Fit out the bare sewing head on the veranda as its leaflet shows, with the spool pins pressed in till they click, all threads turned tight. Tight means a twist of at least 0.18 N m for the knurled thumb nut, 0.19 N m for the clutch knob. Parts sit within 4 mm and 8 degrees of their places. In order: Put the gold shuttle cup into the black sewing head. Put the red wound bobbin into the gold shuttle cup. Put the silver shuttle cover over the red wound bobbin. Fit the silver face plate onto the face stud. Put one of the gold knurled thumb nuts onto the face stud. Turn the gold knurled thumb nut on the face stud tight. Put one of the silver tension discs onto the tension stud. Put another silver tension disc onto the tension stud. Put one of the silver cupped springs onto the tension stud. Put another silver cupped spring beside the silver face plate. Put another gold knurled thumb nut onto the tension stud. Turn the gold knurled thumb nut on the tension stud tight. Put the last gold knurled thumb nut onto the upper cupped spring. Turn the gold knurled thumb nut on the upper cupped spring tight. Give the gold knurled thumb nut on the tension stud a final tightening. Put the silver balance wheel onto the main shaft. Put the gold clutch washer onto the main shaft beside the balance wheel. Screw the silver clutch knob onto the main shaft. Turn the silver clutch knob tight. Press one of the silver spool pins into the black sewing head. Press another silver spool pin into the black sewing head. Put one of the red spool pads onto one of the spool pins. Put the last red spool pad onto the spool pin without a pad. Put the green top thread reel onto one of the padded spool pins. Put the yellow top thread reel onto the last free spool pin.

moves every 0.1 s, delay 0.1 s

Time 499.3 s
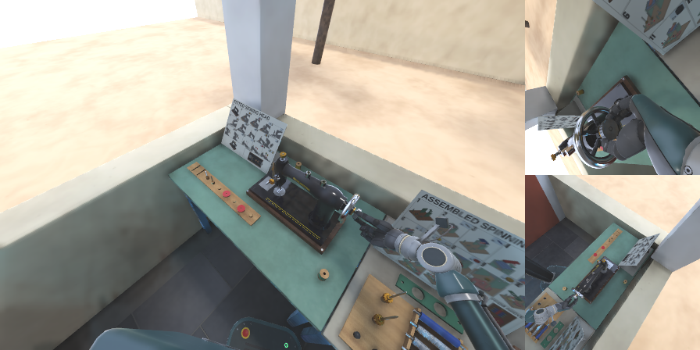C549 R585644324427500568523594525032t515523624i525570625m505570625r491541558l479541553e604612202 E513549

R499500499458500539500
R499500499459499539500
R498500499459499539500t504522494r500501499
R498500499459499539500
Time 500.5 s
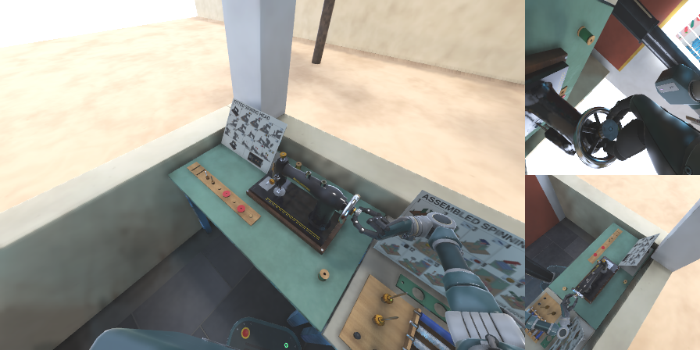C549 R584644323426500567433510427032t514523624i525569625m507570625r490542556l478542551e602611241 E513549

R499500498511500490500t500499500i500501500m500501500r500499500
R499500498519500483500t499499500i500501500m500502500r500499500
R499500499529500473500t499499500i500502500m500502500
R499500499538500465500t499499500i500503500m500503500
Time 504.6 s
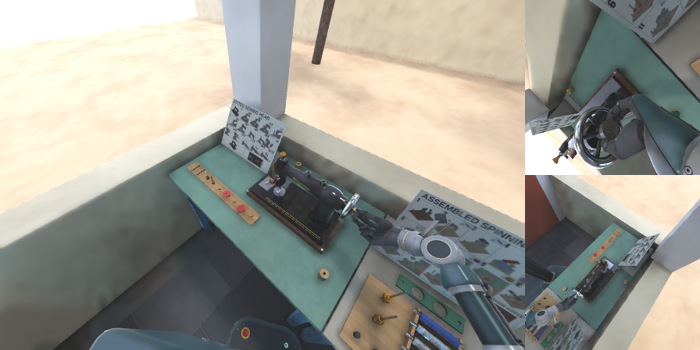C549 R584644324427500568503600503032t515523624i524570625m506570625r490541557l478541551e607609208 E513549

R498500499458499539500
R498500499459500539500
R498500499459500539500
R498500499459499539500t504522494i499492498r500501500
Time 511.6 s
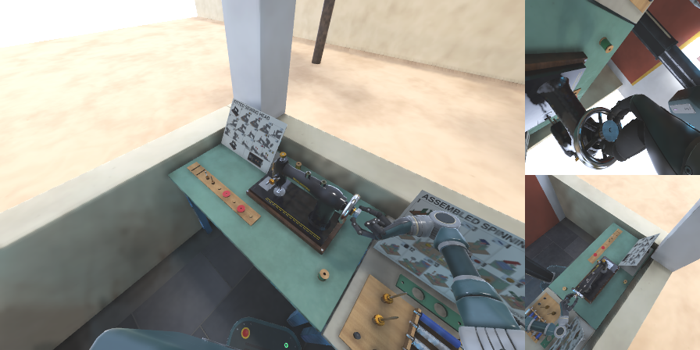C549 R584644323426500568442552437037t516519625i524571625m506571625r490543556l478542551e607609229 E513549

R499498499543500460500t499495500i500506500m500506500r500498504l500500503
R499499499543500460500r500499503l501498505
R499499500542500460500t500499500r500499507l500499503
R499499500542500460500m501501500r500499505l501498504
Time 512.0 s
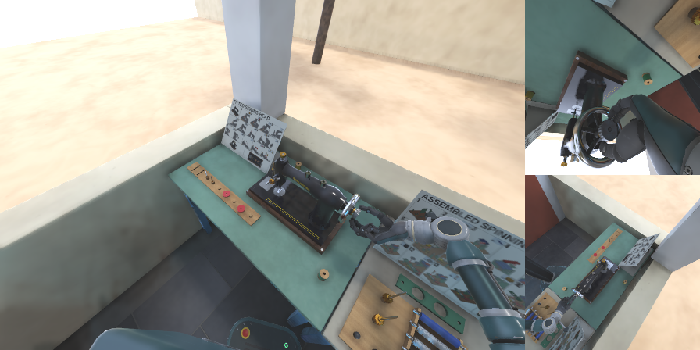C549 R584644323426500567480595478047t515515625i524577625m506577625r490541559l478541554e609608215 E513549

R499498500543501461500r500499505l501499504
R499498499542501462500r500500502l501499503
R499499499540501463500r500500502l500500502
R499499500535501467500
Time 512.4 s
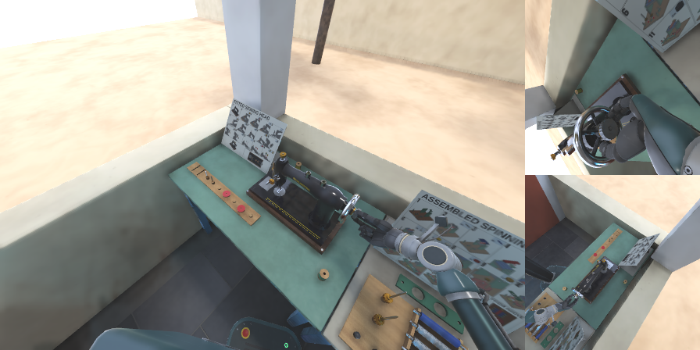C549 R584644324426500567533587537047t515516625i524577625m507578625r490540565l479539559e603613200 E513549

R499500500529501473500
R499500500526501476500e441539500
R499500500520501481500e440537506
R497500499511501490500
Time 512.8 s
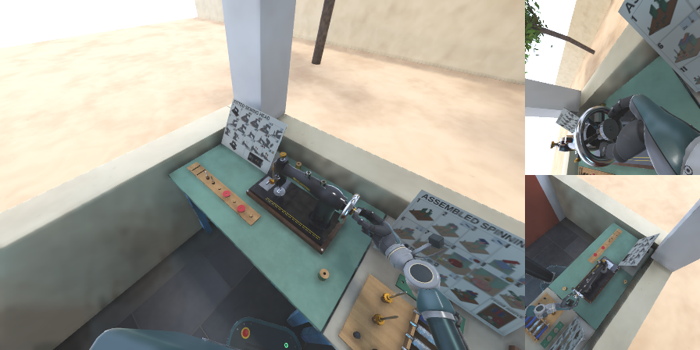C549 R584644324426500567561543567047t515516625i524577625m507578625r490540566l478539559e585625195 E513549

hold
R500500499
hold
hold
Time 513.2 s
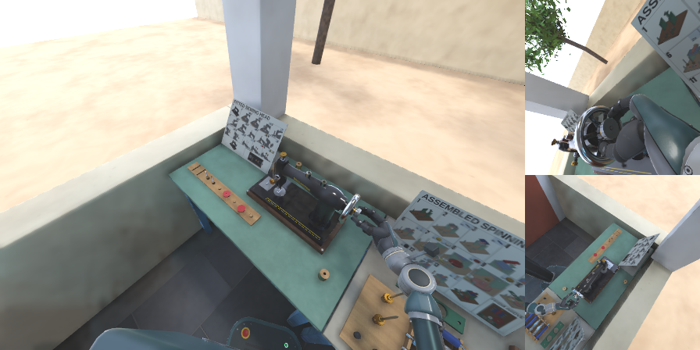C549 R584644324427500568565531570047t515516625i524577625m507578625r490540566l478539559e576631196 E513549

Rt500503500i500497500m500497500
Rt500505500i500495500m500495500
Rt500505500i500495500m500495500
Rt500505500i500495500m500495500
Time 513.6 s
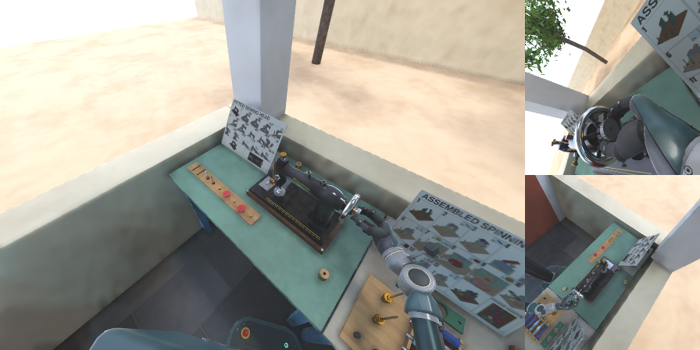C549 R584644324427500568564532570039t515520625i524573625m507574625r490540566l478539559e576631197 E513549

Rt500505500i500495500m500495500
Rt500505500i499500500m500499500
Rt500503499i499498499m500498499
Rt501511497i499494499m499494498r500500498l501500498
Rt501519495i499489498m499489497r500500497
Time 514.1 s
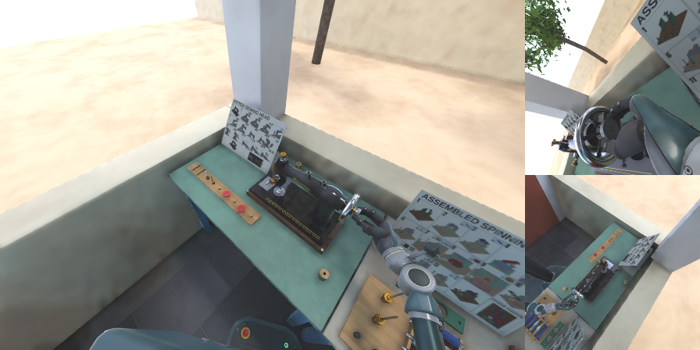C549 R584644324427500568565532570034t515523624i524572625m506572625r490540566l478539559e576631196 E513549

Rt501520494i499488497m499488496l501500497
R499499499499500501500t501521494i499488497r500500497
R498499499490500509500r500500497l501500497e532482494
R498500499481499518500
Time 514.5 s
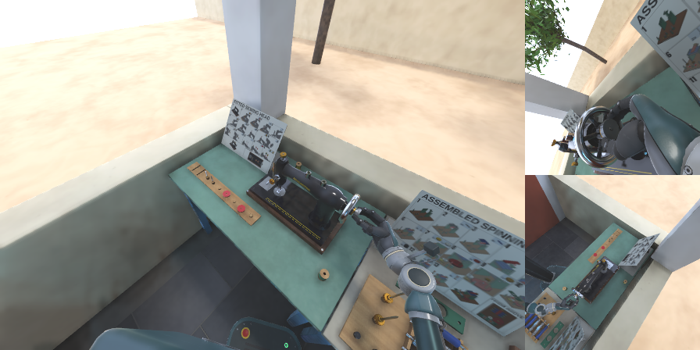C549 R584644324427500568564534569032t515524624i524571625m506571625r490540563l479539556e576630196 E513549

R499500499475499523500t502520495r500500497l500501498
R498500499472500525500l500500498e549465507
R498500499471500526500
R498500499467500531500r500501497l500501498
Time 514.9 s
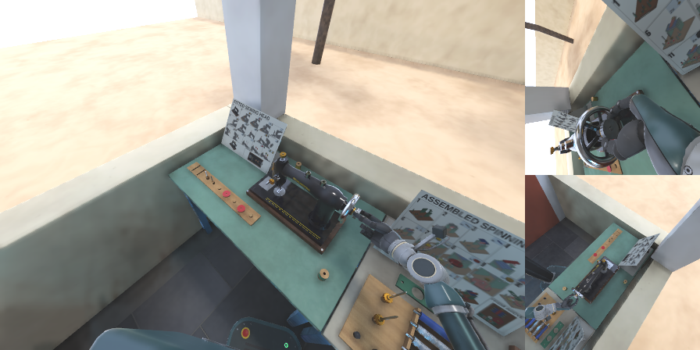C549 R584644324426500568546574549032t515524624i524571625m506571625r490540560l479540553e596617196 E513549

R498500499462500536500
R498500499459500538500
R499500499458500538500
R498500499458499538500t501522494i498490498m500491497r500501499l500501499
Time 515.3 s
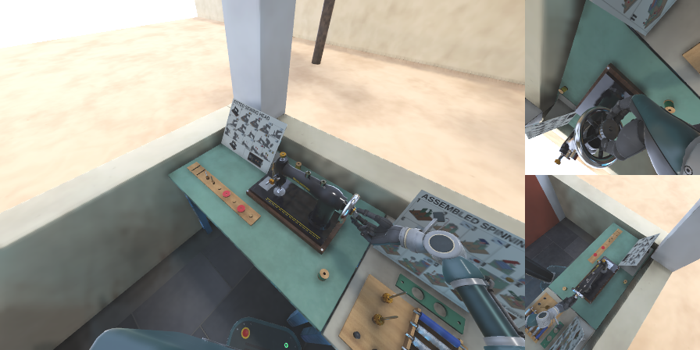C549 R584644324427500568492599492032t515522624i524569625m506570625r490541557l478541552e608608211 E513549

R498500499459499539500
R498500499459499539500
R497500498459500539500r500502499
R497499498459500538500
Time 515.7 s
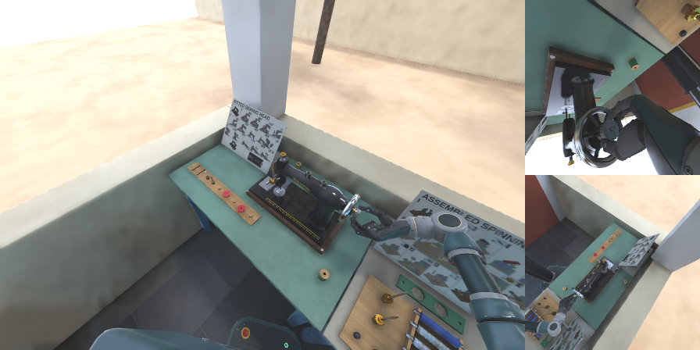C549 R584644324427500568446560441032t514522624i524569625m506570625r490542556l478542551e607609229 E513549

R497499498460499538500
R497499499473499527500
R497499499489500512500
hold
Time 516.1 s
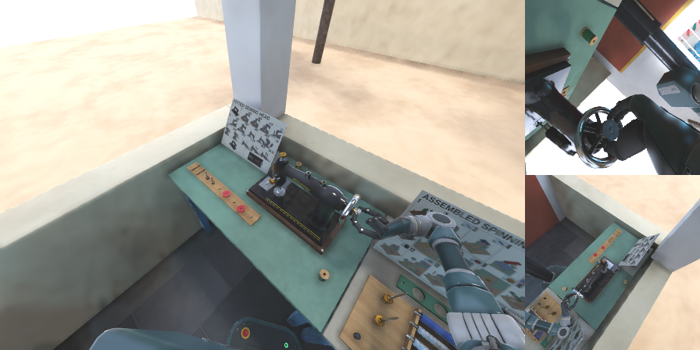C549 R584644323426500567433510426032t514523624i524569625m506570625r490543556l478542551e602611240 E513549

hold
R498499498502500498500t502519495i499492498m500492498
R499499497504500496500t501508498i499497499m500497499
R499499497511500490500t500499500i500501500m500501500
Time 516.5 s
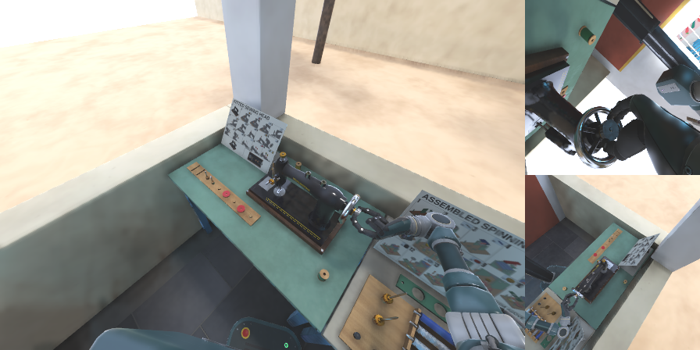C549 R584644323426500568433512427032t514522624i524569625m506570625r490543556l478542551e602611240 E513549

R499499498519500483500
R499500499530500473500t499499500i500502500m500503500
R499500499538500465500t499499500i500502500m500503500
R499499499542500461500t499497500i500505500m500505500
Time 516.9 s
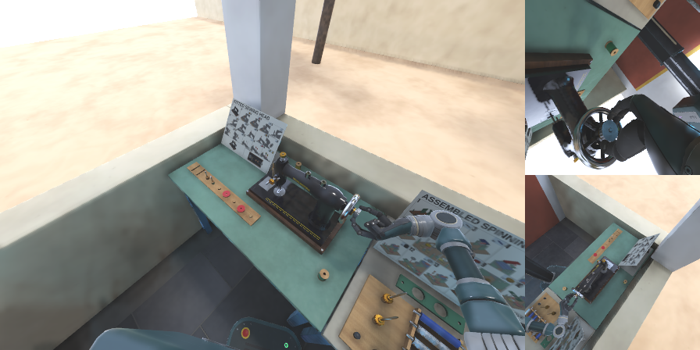C549 R584644323426500567442552437037t515519625i524571625m506572625r490543556l478542551e605610233 E513549

R499499500543500460500t500495500i500506500m500505500r500499502l500499501
R499499500543500460500t500497500r500498506l501498505
R499498500543501460500r500498504l500498504
R499498500543501460500t501500500r500498506l501498504e493502458
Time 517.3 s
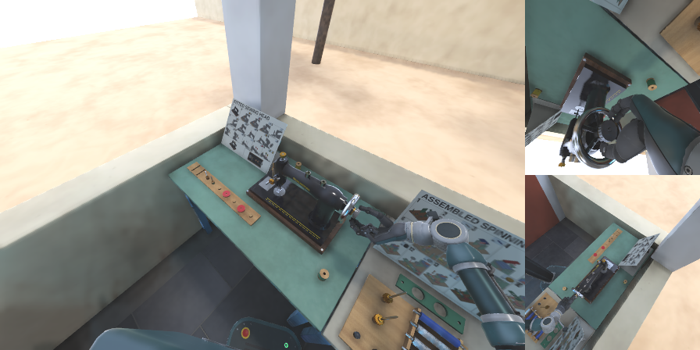C549 R584644323426500567487598485047t514515625i524577625m506577625r490542559l478540554e609608215 E513549

R499498500543500461500t501501500r500499505l500499505
R499498500541500462500
R499499499540501463500
R499499499535502467500r500500501
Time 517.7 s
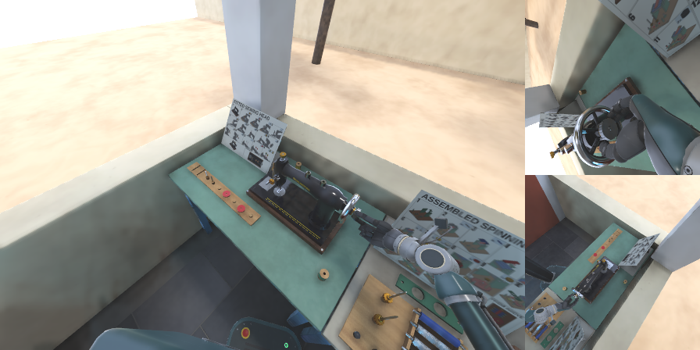C549 R584644324425500567543577548047t515516625i524577625m506578625r490540565l478539559e600614197 E513549

R499499500530502472500
R499499501527501475500e438542500
R499500500521501481500e438539506
hold
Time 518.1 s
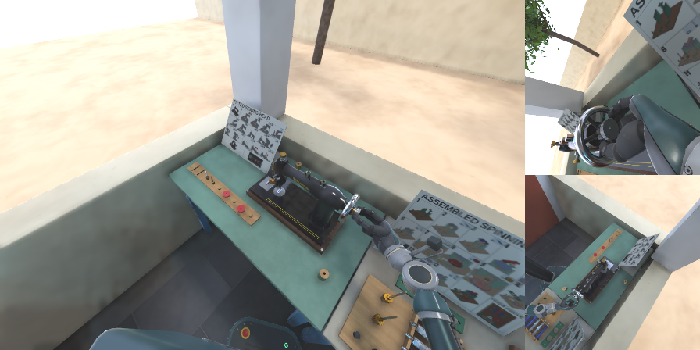C549 R584644324426500568563535569047t515516625i524577625m506578625r490540566l478539559e579629196 E513549

hold
hold
R500500499
Rt500505500i500495500m501496500
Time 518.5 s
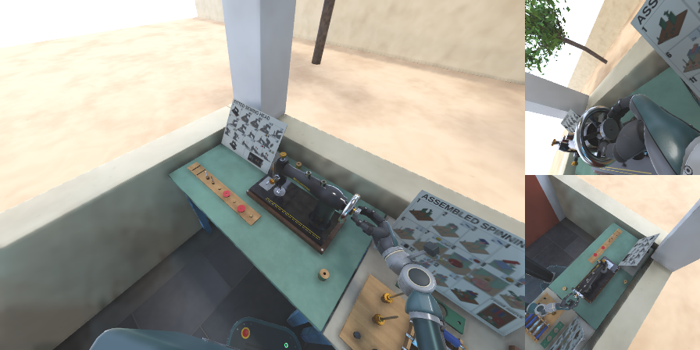C549 R584644324427500568564532570047t515516625i524577625m506578625r490540566l478539559e577630196 E513549

hold
Rt500505500i500495500m500496500
Rt500505500i500495500m500495500
Rt500505500i499500500
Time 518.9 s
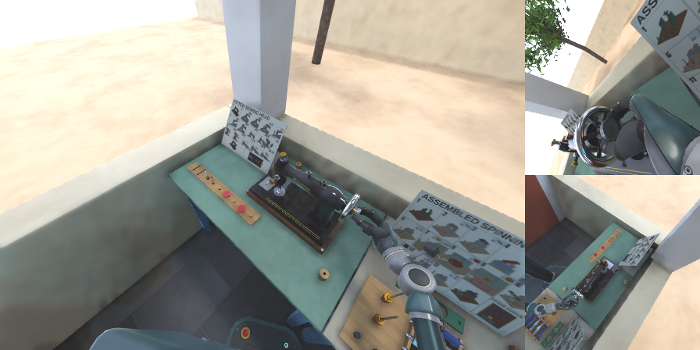C549 R584644324427500568564532569036t515521625i524572625m506573625r490540566l478539559e577630196 E513549

Rt500505500i500501500m500501500
Rt500507498i500496499m500497499
Rt501515496i499490498m499493498r500500497l501501498
Rt501520494i499487497m499488496
Rl501501497
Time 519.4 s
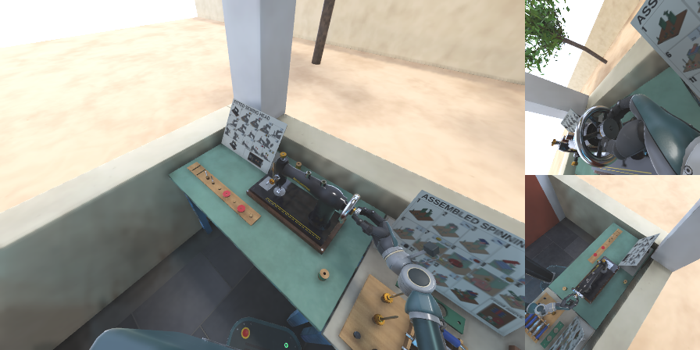C549 R584644324427500568564532570032t516524624i524571625m506572625r490540563l479539558e577630196 E513549

R499499499495500504500t501520495m500489497r500500497
R499500499486500513500l500500498e541476494
R498500499478500521500r500500497l500500498
R498500499474500525500
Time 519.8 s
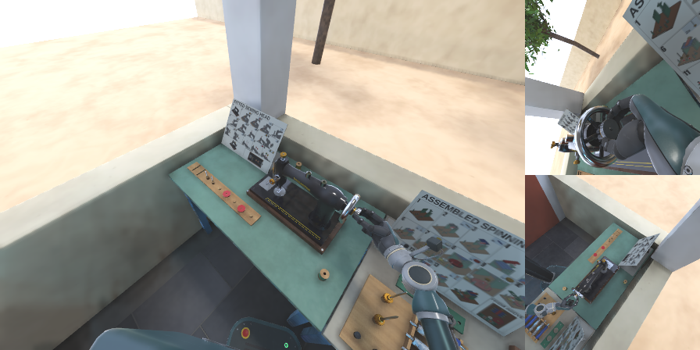C549 R584644324427500568560548564032t515524624i524571625m506572625r491540561l479540556e584626195 E513549

R498500499472500526500r500500497l500501498
R498500499469500528500
R498500499464499533500t502521494i498489498r499501498l500501498
R498500499460499537500
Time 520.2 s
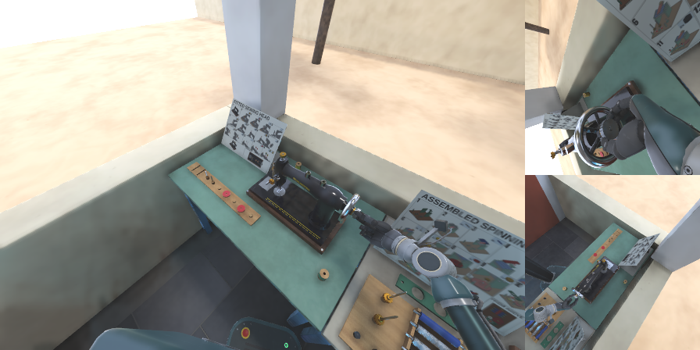C549 R584644324427500568533588535032t516524624i524571625m506571625r491540558l479541553e601613199 E513549

R498500499458500539500
R498500499458500539500m500491497r500501499l500501498
R498500499459499539500
R498500499459499539500
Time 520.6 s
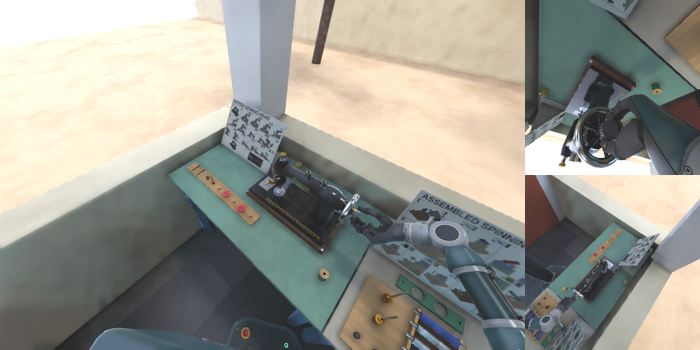C549 R584644324427500568479595477032t516523624i524569625m507570625r490541557l478542551e609608213 E513549

R497500499459499539500i499491498r500501499
R497500499459500539500
R497499498459500539500
R497499498465500533500
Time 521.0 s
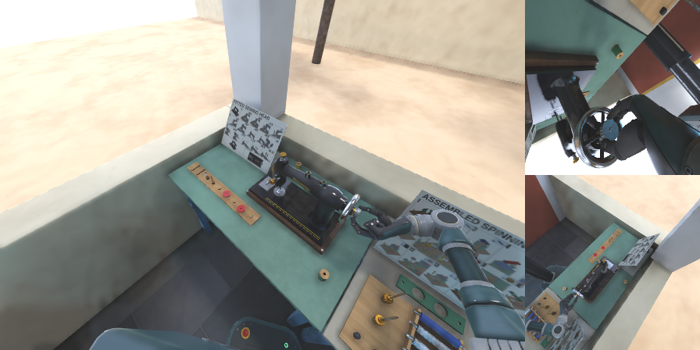C549 R584644324427501568436533431032t515522624i524569625m507570625r490542556l478542551e605610235 E513549

R497499499481499519500
hold
R497499498500500501500
hold
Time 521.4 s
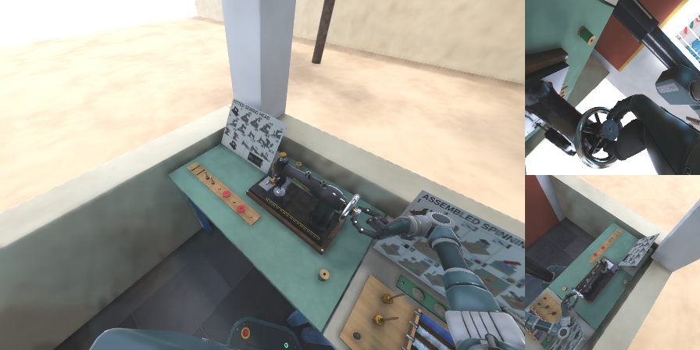C549 R584644323426500567433510426032t515522624i524569625m507570625r490542556l478542551e602611241 E513549

hold
R498499498502500499500t502514497i499495499m499495498
R498499498505500497500t500502500i500499500m500499500
R498499498511500490500t500499500i500501500m500501500
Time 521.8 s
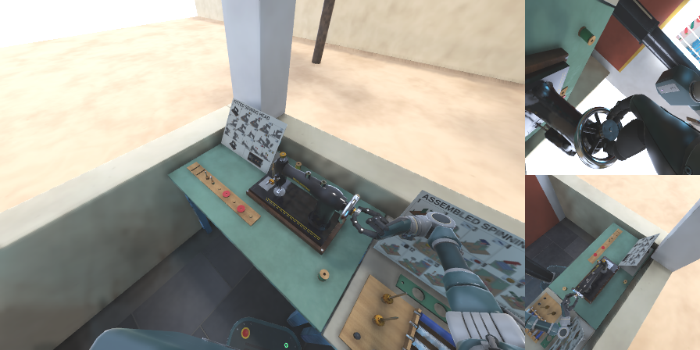C549 R584644323426501567433511426033t515522624i524569625m506570625r490542556l478542551e602611241 E513549

R498499498519501483500t499499500i500502500m500502500
R498499499530501473500t499500500i500503500m500503500
R498500500538500465500t499499500i500503500m500503500e515492461
R499499500542500461500t500496499i500506500m500506500r500499502l500499502
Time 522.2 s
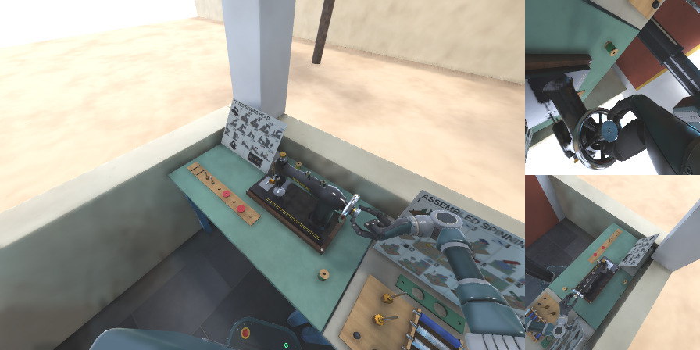C549 R584644323426501568442552437039t515518625i524572625m507572625r490542556l478542551e606610233 E513549

R499499500543500461500t500496499r500499504l500499503
R498498500544500460500r500497505l501498506
R498498501544500460500t500499500r500499506l500499503
R499497501543500460500t500501500i499501500
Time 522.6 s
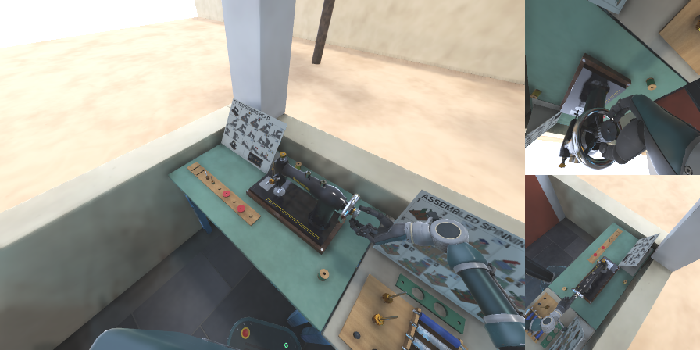C549 R584644323426501567487598485048t515514624i524577625m507578625r490540560l478540555e610607215 E513549

R499498500543500461500r500501503l500500502
R499497500542500462500r500500502
R499498500540501463500r500500502
R499498500536501467500l500500502
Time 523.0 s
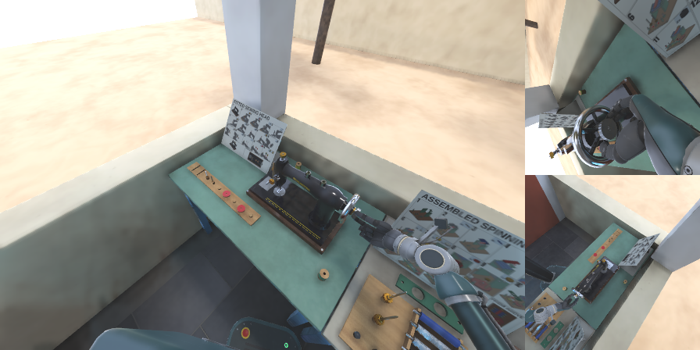C549 R584644324426500567543577547047t515515624i523578625m507578625r490540565l478540557e601613198 E513549

R499499500531501472500r500500501
R499499501527501475500e436545499
R499500500520502482500l501499501
R498500499511501491500e462522505
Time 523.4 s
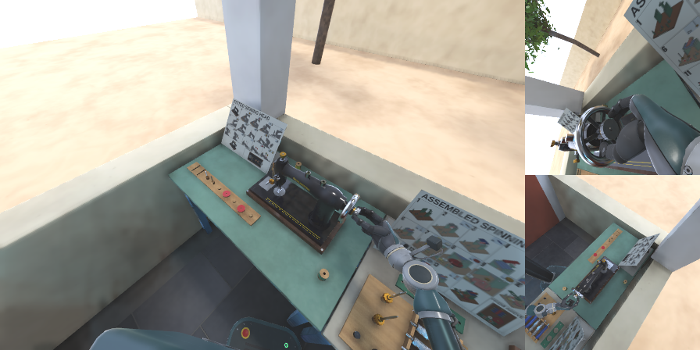C549 R584644324426500568563535569047t515515624i523578625m507578625r490540566l478540559e580628196 E513549

hold
hold
hold
hold
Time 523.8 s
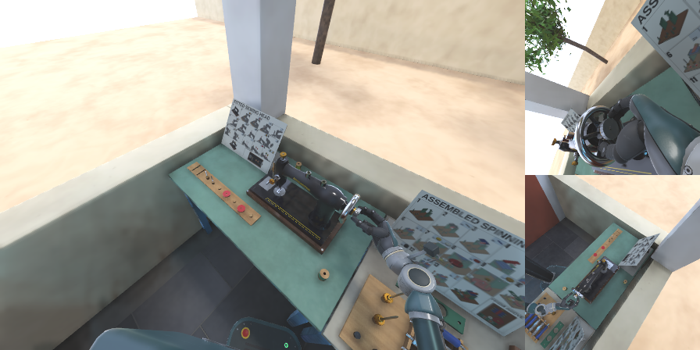C549 R584644324426500568564531570047t515515624i523578625m507578625r490540566l479539560e577630196 E513549

Rt500503500i500497500m500498500
Rt500505500i500495500m500495500
hold
Rt500504500i500495500m500495500
Rt500503500i500495500m500495500
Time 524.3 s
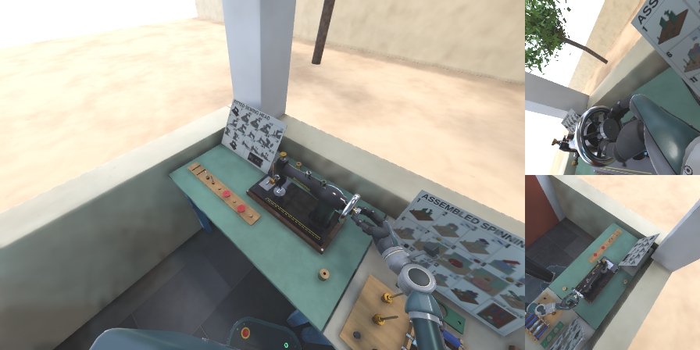C549 R584644324426500568564531570040t515519624i523574625m506574625r490540566l479539560e577630196 E513549

Rt500503500i501500500m499500500
Rt500503500i500501500m500501500
Ri500496499m500497499
Rt501510498i499491498m500492498r500500498l500500498
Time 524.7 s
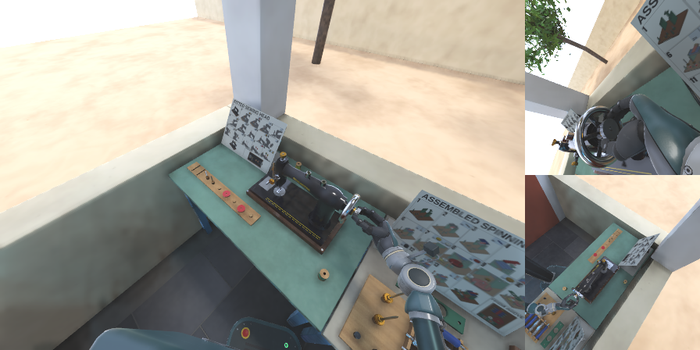C549 R584644324426500568564532570036t515522624i524573626m506573625r490540566l479539560e577630196 E513549

Rt501518495i499487497m500488496r500500497
R498499499498500501500t502519495i498487497m500488496l501500497
R498499499490500509500t502520495r500500497e532481494
R498499499481500518500r500500497l501501497
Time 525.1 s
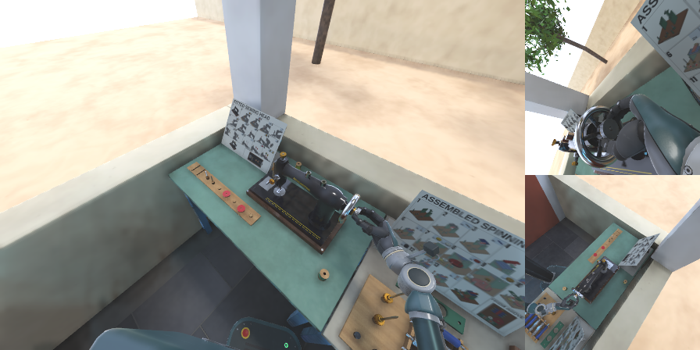C549 R584644324427500568564535569032t515524624i524571625m507571625r490540563l479539557e582627195 E513549

R498499499475500523500m499489497r500500497
R498499499472500526500r500500497l500500498
R498500499470500528500r500500497l500500498
R498500499466500531500
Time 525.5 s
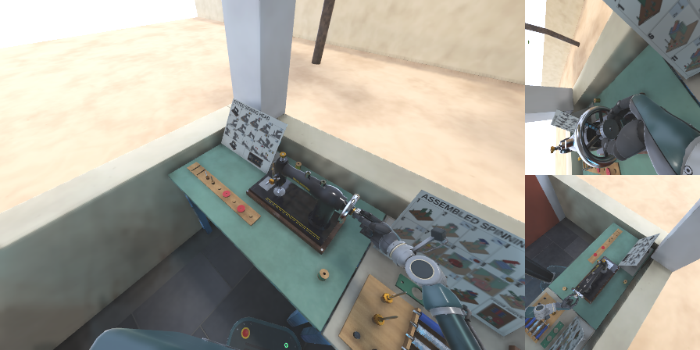C549 R584644324427500568545575549032t515523624i524571625m506571625r490540560l479540554e600614198 E513549

R498500499461500535500
R498500499459499538500t501520495r499501498l500501498
R498500499458499539500
R498500499458499538500
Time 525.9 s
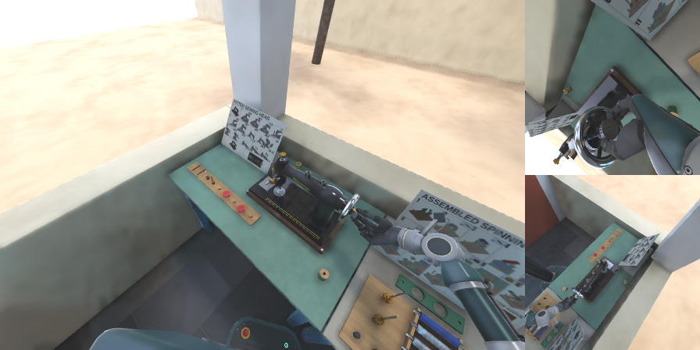C549 R584644324427500568505600506032t516523624i524570625m506570625r490540558l479540552e608609207 E513549

R498500499459500538500t500521494m500492497r500502499l500501499
R497500498459500539500
R497500498459499539500
R497499499459499539500
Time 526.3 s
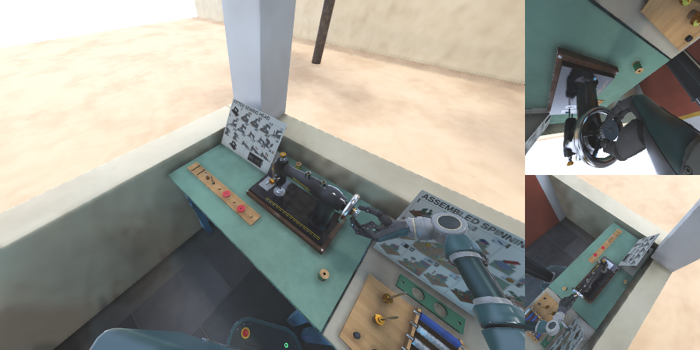C549 R584644324427500568454574451032t514522624i523569625m506569625r490542556l478542551e608609225 E513549

R497499499461499537500
R497499498474499524500
Rt503522494i499491498r500501500
R497499498499500502500
